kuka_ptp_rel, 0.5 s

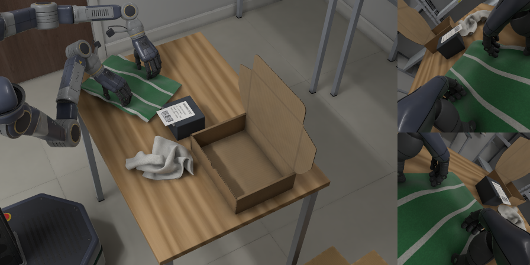R joints -37 39 -19 71 -27 -109 82, 468 57 19, -3 -3 -100, 77 -64 0, 54, tips 15 12 124, 21 81 125, 3 81 125, -12 82 121, -28 84 109. L joints 23 70 -74 36 102 -73 -75, 616 144 20, -5 -1 -100, -18 98 0, 53, tips 15 -12 124, 21 -81 125, 4 -81 125, -13 -82 121, -28 -84 109. Torso joints 562. Base. Camera 77 -1299 1380, 32 58 -75, 88 -47 0

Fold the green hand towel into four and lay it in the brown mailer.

R: PTP_REL {A1 0.08, A2 -0.14, A3 -0.01, A4 0.07, A5 -0.03, A6 0.08, A7 -0.02}
R: GRIP(32.9)
R: SET_thumb({thumb_x -0.1, thumb_y 6.0, thumb_z 0.0})
R: SET_index({index_x -0.2, index_y -6.9, index_z 0.6})
R: SET_middle({middle_x 0.5, middle_y -8.4, middle_z 0.5})
R: SET_ring({ring_x 0.0, ring_y -8.0, ring_z 0.0})
R: SET_little({little_x -0.2, little_y -8.4, little_z 0.0})
L: PTP_REL {A1 0.08, A2 -0.14, A3 0.00, A4 0.07, A5 -0.06, A6 0.06, A7 -0.05}
L: GRIP(41.6)
L: SET_thumb({thumb_x 0.4, thumb_y -4.9, thumb_z 0.0})
L: SET_index({index_x 0.3, index_y 7.1, index_z 0.3})
L: SET_middle({middle_x 0.0, middle_y 7.9, middle_z 0.0})
L: SET_ring({ring_x 0.0, ring_y 8.2, ring_z 0.0})
L: SET_little({little_x -0.1, little_y 9.9, little_z 0.0})
